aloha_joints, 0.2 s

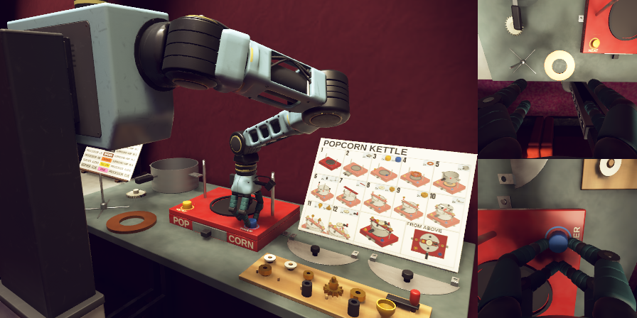R joints 72 34 -108 101 68 -67 -105, 402 -109 891, 0 0 -100, -100 1 0, 23, tips 19 -18 130, 19 21 131, -19 7 127, -19 -4 127. L joints 98 85 -87 139 -81 97 -36, 324 281 1153, 0 0 -100, -1 -100 0, 85, tips 19 51 131, 19 -51 131, -19 -50 131, -19 50 131. Torso joints 838. Base. Camera -364 -626 1301, 79 56 -25, 57 -82 -1
[1.710, 1.489, -1.520, 2.422, -1.420, 1.687, -0.635, 0.76, 0.019, 0.051, 0.131, 0.019, -0.051, 0.131, -0.019, -0.050, 0.131, -0.019, 0.050, 0.131, 1.255, 0.592, -1.881, 1.765, 1.183, -1.162, -1.838, 0.21, 0.019, -0.018, 0.130, 0.019, 0.021, 0.131, -0.019, 0.007, 0.127, -0.019, -0.004, 0.127, 0.838, 0.000, 0.000, 0.000]

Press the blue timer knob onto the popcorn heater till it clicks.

[1.709, 1.489, -1.521, 2.423, -1.422, 1.686, -0.635, 0.76, 0.019, 0.051, 0.131, 0.019, -0.051, 0.131, -0.019, -0.051, 0.131, -0.019, 0.051, 0.131, 1.259, 0.591, -1.880, 1.768, 1.185, -1.169, -1.834, 0.21, 0.019, -0.020, 0.130, 0.019, 0.023, 0.131, -0.019, 0.009, 0.127, -0.019, -0.006, 0.127, 0.838, 0.000, 0.000, 0.000]
